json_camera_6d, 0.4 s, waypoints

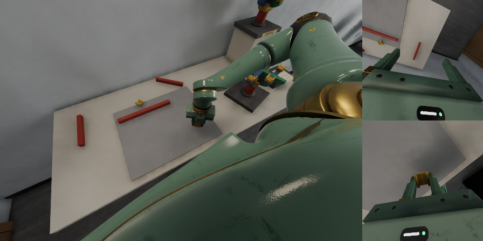R 79 14 572, 1 52 85, 99 12 -8, 31. L -437 -41 181, 0 52 85, -82 48 -29, 110. Base. Head -34 59. Camera 573, 0 -52 -85
{"right": {"position": [0.079, 0.014, 0.572], "rotation": [0.144, -0.845, 0.515, 0.990, 0.119, -0.081], "gripper": 0.031}, "left": {"position": [-0.437, -0.041, 0.181], "rotation": [0.567, 0.702, -0.430, -0.824, 0.485, -0.294], "gripper": 0.110}, "base": [0.000, 0.000, 0.000], "head": [-0.601, 1.024]}

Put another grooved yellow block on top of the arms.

{"right": {"position": [0.078, 0.014, 0.572], "rotation": [0.144, -0.845, 0.515, 0.990, 0.119, -0.081], "gripper": 0.000}, "left": {"position": [-0.438, -0.041, 0.182], "rotation": [0.567, 0.702, -0.431, -0.824, 0.485, -0.294], "gripper": 0.110}, "base": [0.046, -0.008, -0.001], "head": [-0.600, 1.024]}
